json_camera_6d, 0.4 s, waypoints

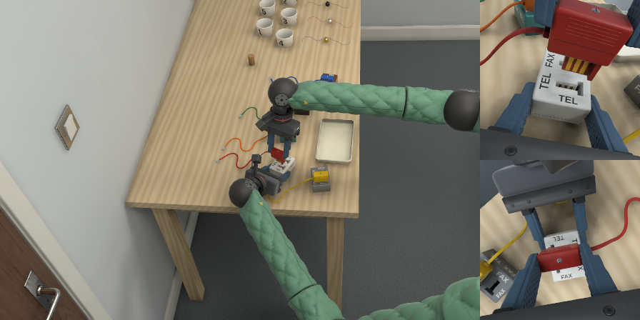R 120 -27 1686, -2 80 60, -82 -35 44, 44. L 125 37 1748, 55 -29 78, 82 36 -44, 54. Camera 1369, -13 -65 -75
{"right": {"position": [0.120, -0.027, 1.686], "rotation": [-0.566, 0.483, -0.668, -0.824, -0.353, 0.442], "gripper": 0.044}, "left": {"position": [0.125, 0.037, 1.748], "rotation": [0.151, -0.888, -0.435, 0.823, 0.357, -0.442], "gripper": 0.054}}

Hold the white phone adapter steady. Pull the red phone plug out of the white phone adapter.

{"right": {"position": [0.121, -0.028, 1.685], "rotation": [-0.566, 0.483, -0.668, -0.824, -0.353, 0.442], "gripper": 0.034}, "left": {"position": [0.124, 0.037, 1.748], "rotation": [0.151, -0.888, -0.435, 0.823, 0.357, -0.442], "gripper": 0.044}}
